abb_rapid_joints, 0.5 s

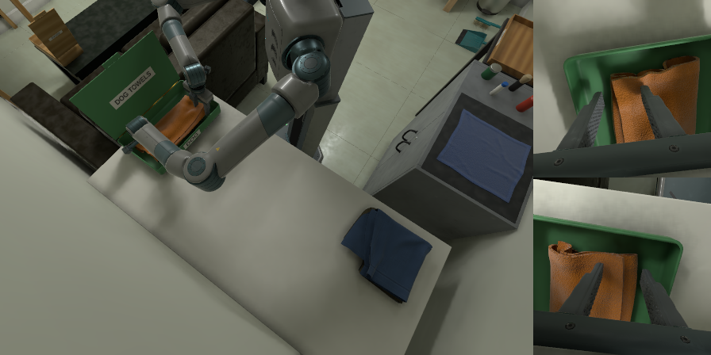R joints 73 21 -103 119 -118 89 63, 448 -59 44, 9 -11 -99, -63 76 -14, 57. L joints 75 29 -95 84 -103 68 -83, 676 132 46, 9 -11 -99, 63 -76 14, 57. Torso joints 780. Base. Camera 366 726 1112, -11 -32 -94, -97 26 3
T_ROB_R: MoveAbsJ [72.7,20.6,-103.5,118.9,-117.6,88.8,62.8], vmax, fine, tool0;
T_ROB_R: g_MoveTo 57.5;
T_ROB_L: MoveAbsJ [74.8,29.0,-95.0,84.3,-103.3,68.2,-82.6], vmax, fine, tool0;
T_ROB_L: g_MoveTo 57.2;
Set_torso [780.0];
Set_base [0.0,0.0,0.0];

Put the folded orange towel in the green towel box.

T_ROB_R: MoveAbsJ [71.1,20.5,-104.4,117.4,-119.7,87.6,62.2], vmax, fine, tool0;
T_ROB_L: MoveAbsJ [73.3,28.4,-95.5,82.9,-104.4,66.8,-82.9], vmax, fine, tool0;
Set_base [0.0,-0.1,0.0];
